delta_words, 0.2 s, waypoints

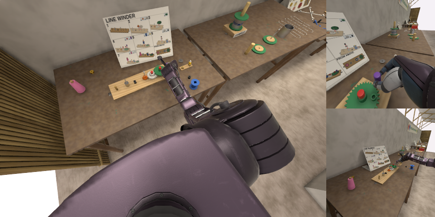R 30 575 570, -40 73 55, 81 0 59, 6, tips 13 25 104, 13 50 105, 5 38 52, -8 36 47, -18 35 43. Base. Head -30 66. Camera 669, 0 91 41, 100 0 0

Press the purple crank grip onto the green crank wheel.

R left 20 down 7 near 11 close 6t501516495i503484494m500500500r500500500l500500500 B500500500
